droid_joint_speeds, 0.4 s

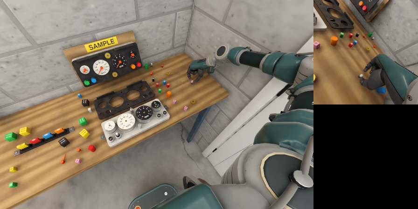R joints 80 76 -104 74 125 -37 -51, 539 -462 43, 0 0 -100, 88 48 0, 11, tips 15 28 125, 15 65 125, 7 44 75, -10 40 66, -21 39 59. Torso joints 739. Base. Camera 118 -37 600, 52 -24 -82, -43 -90 0

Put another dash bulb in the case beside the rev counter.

[-0.10, -0.06, 0.01, -0.07, 0.05, 0.06, -0.07, 0.88, 0.000, 0.000, 0.000, 0.000, 0.000, 0.000, 0.000, 0.000, 0.000, 0.000, 0.000, 0.000, 0.000, 0.000, 0.000, 0.000, 0.000, 0.000, 0.000]
